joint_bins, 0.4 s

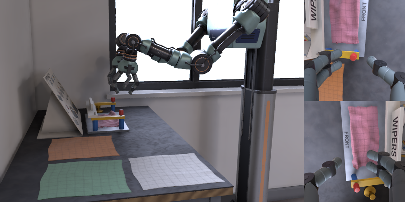R joints 39 -13 72 1 -102 5, 629 -93 187, 14 21 -97, 99 2 15, 43, tips 0 -31 146, 12 30 147, -12 29 147. L joints 38 -13 74 0 -103 7, 624 89 189, 15 -19 -97, -99 -2 -15, 44, tips 0 31 146, 12 -29 147, -12 -30 146. Torso joints 801. Base. Camera 812 1527 426, -21 -96 -19, -98 22 1

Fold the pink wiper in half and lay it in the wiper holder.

128 128 128 128 128 128 89 128 128 128 128 128 128 128 128 128 128 128 128 128 128 128 88 128 128 128 128 128 128 128 128 128 128 103 87 128
